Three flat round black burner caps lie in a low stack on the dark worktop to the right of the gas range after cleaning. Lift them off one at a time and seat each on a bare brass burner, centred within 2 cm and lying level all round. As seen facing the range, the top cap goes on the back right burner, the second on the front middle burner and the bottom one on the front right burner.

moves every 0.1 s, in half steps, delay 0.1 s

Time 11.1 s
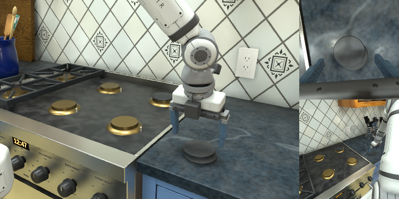C521 R536587395510598518586500449110e461467374

R509524516499500501500
R512534522498500504500
R509538519
R508532512
R503524506
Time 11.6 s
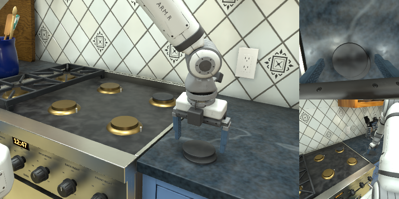C521 R538595399508598517586502449110e467472377

R500512503
hold
R500500500
R500498500500500500465
R500500500
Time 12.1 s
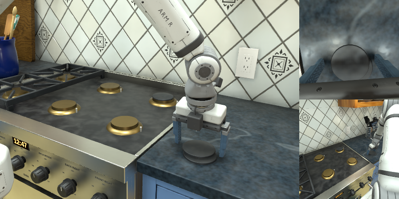C521 R538597400508598517586501449107e468473377

hold
hold
hold
hold
hold
hold
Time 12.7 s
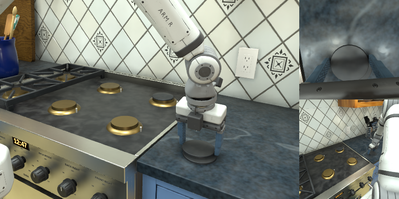C521 R538597400509598517586501449085e468473377

R500486500
R496470504
R479454513
R457450527
R435458545
R419474557
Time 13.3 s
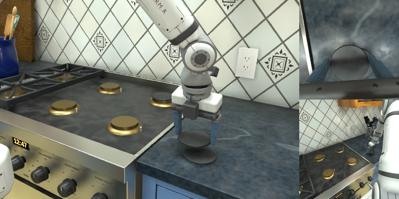C521 R532588403509598517586501449085e459465379

R410488562
R407496562501500501500
R407498562
R409498563
R409498563
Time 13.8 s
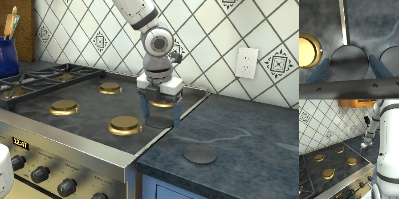C521 R509585419509598517586501449085e445458386

R409500563
R409500560
R407498562501500499500
R407498562
R409498563
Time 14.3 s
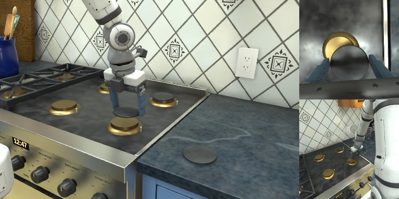C521 R485586435510598517586501449085e433453392

R409498563501498501500
R409498563
R407498562
R409500563
R409500563
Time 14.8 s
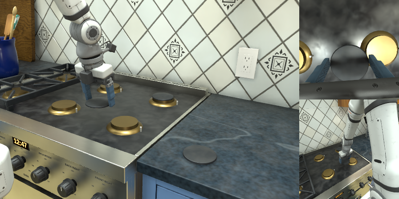C521 R462585451510598518586500450085e422452399

R409500563
R409502563
R410510562
R418522555
R432532547
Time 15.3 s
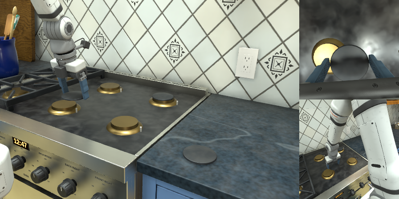C521 R438587467510598518586500450085e412454408

R457538530
R481538515
R496530504
R499520501
R500510500501500499500
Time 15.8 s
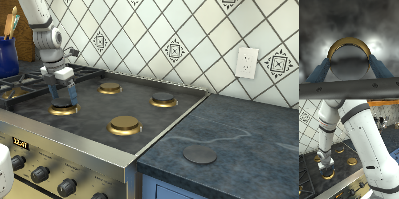C521 R431596473510598518586501450085e412458417

hold
hold
hold
R500500500
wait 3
R500500500500500500525
hold
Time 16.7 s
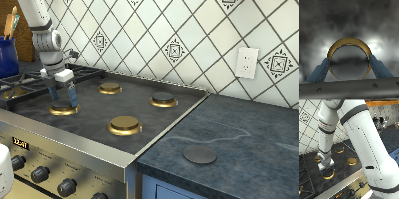C521 R430597473510598519586501450085e411458417

hold
R501500499
hold
hold
hold
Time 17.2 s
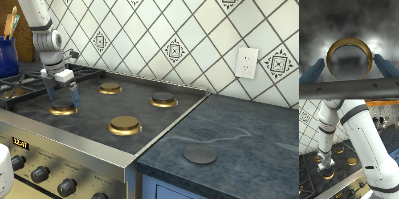C521 R431597473510598519586501450110e412458417

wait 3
R500484500
R503466497
R521452481
R545452463
R570462446
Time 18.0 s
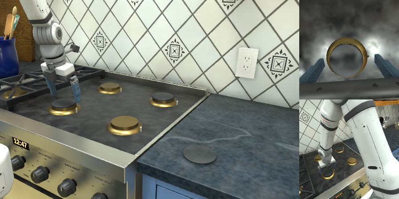C521 R435588469510598519586501450110e412454409

R584478435
R593490430
R596498427
R596498427499500499500
R593500427
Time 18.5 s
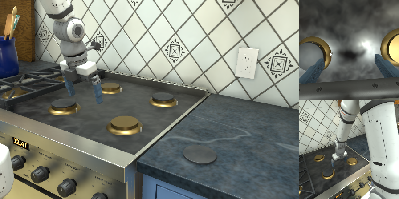C521 R458585452509598519587501450110e421451398

R593500427
R595502426
R595502426
R593500427
R595500429497500497500
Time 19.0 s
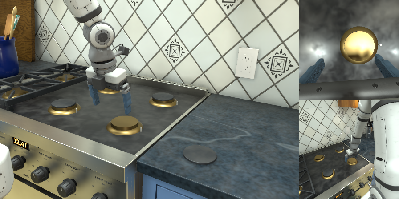C521 R482585433509598519587502450110e432452390

R595500426
R595502426
R593502427
R592506428
R593506427
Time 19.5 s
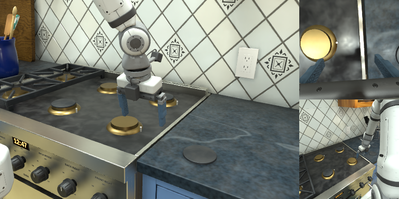C521 R506586414510598518587501450110e445456382

R593508427
R592508428
R587510432
R583510437
R568508447
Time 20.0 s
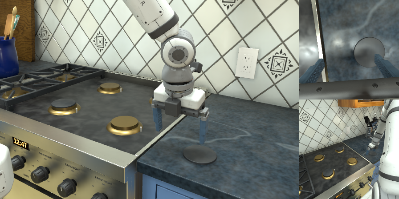C521 R529588396510598518587501450110e459464375

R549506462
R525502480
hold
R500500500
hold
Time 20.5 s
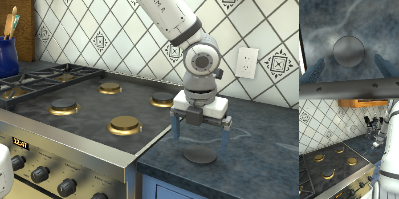C521 R536589391510598518587500450110e463467372

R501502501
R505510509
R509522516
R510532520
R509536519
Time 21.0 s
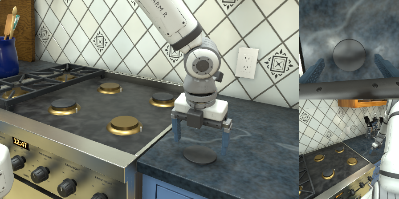C521 R538593394510598518587500450110e465470374

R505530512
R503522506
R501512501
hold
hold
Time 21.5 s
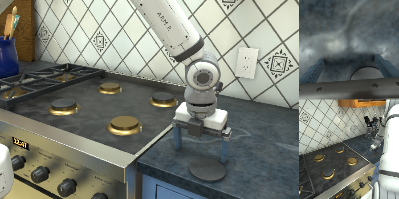C521 R538598396510598518587500450110e468473375

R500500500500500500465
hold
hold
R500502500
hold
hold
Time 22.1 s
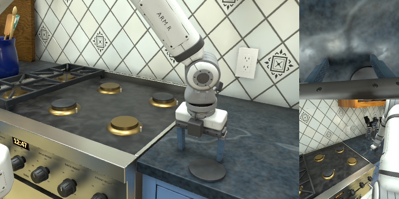C521 R538598396510598518587501450080e468473375

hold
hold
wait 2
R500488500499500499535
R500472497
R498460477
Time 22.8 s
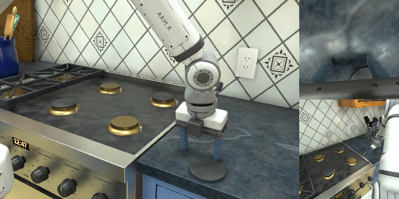C521 R538597396510598518587500450075e467472375

R498458453
R498468429
R496484420
R497494428
R499498445
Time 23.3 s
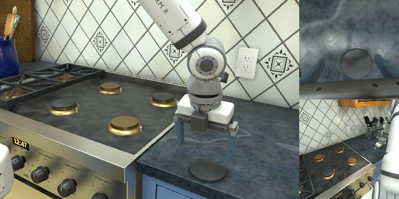C521 R538589381511598518587500450110e463468366

R499498472
R499498490
hold
hold
R505512509
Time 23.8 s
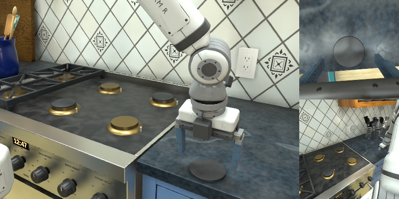C521 R538589376511598518587500450110e463467365

R509526516
R510536520
R510536518
R505532512
R503524506
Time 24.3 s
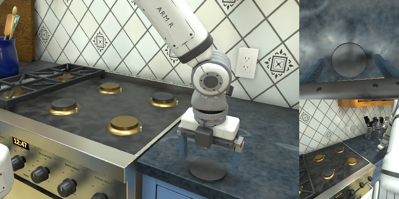C521 R540597380510598518587500450110e468472367

R501514501
R501504501
hold
R501502501500500500465
hold
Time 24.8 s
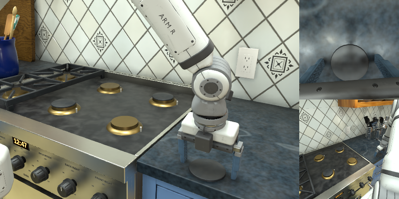C521 R540598380510598518587501450106e469473367

R500504500
hold
hold
hold
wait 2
R501490499
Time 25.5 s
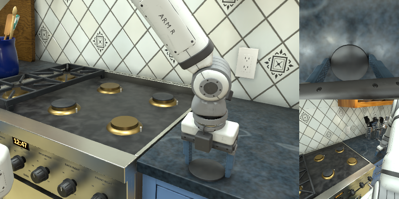C521 R540598380510598518587501450085e469473367

R499474501
R488452514
R473440530
R456446550
R443464568
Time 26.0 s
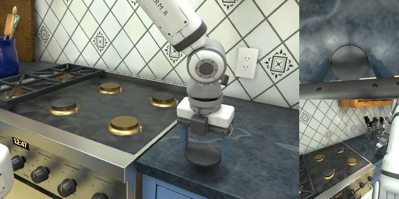C521 R535588386510598518586500450085e461466369

R431482578
R428490581
R429496580
R430498581503500500500
R429500583
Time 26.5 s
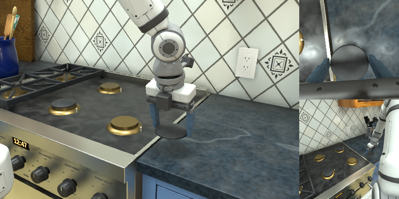C521 R517585406511598518586500450085e450459379

R428498581
R429498580
R429500580
R429506580
R431510578
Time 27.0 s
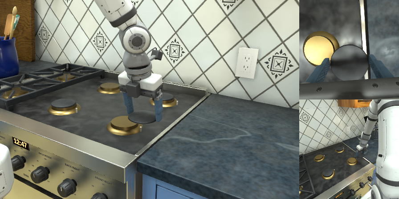C521 R498586427511598518586500450085e440456388

R438520572
R450532558
R470538535
R486536515
R496528504
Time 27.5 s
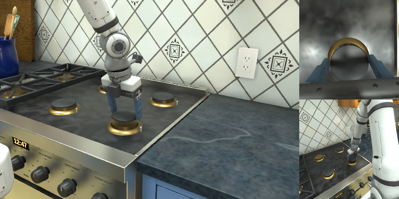C521 R487594439511598518586500450085e440458397

R500520500
hold
hold
R500500500
hold
R500500500500500500525
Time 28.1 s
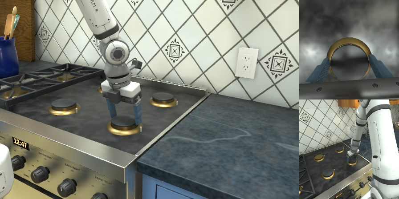C521 R487596440511598518586500450085e442460399

hold
hold
hold
hold
hold
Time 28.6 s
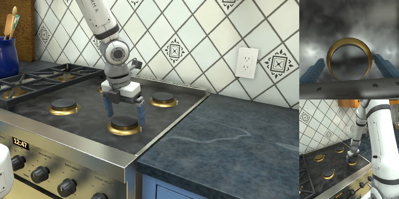C521 R487596439511598518586500450110e442460399

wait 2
R500486500
R499468499
R496444498
R493426495
R489408491
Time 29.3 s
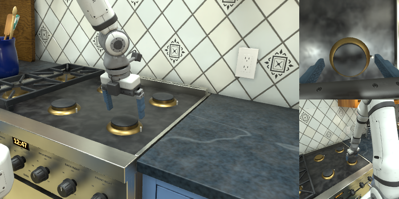C521 R487586439511598519586500450110e435455394

R485400486
R482406486
R484420488
R488440489
R490458492
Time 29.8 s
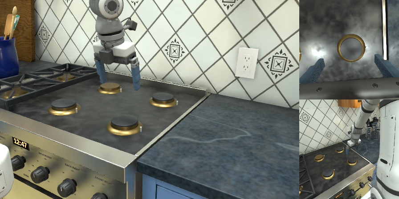C521 R483564436511598518586500450110e420446382

R495478497
hold
hold
hold
hold
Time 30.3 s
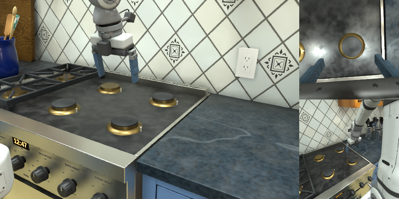C521 R482561436511598518586500450110e418446381

hold
hold
hold
hold
hold
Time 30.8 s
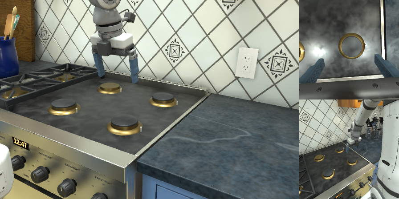C521 R482561436511598518586500450110e418446381

hold
hold
hold
hold
hold
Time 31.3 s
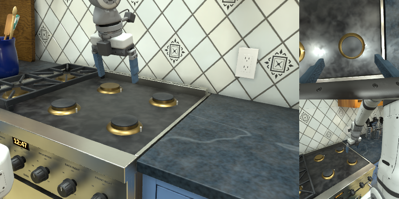C521 R482561436511598518586500450110e418446381

done
